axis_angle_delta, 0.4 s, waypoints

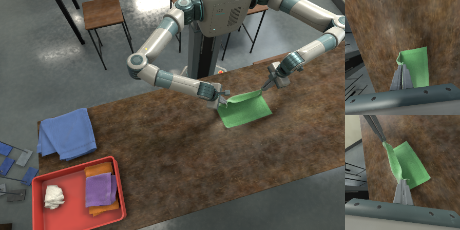R 559 -158 127, -5 54 -84, 82 -46 -34, 0. L 547 91 129, -9 -14 -99, 100 1 -9, 4. Base. Camera 1034 -548 1238, -40 8 -91, 28 96 -4

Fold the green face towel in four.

right position: 2.8 0.7 -1.1; rotation: -0.41 0.91 -0.04 3.1; gripper: 0.2
left position: 2.9 0.6 -1.1; rotation: 0.02 0.99 0.13 4.0; gripper: 0.2
base: 0.0 0.0 0.0
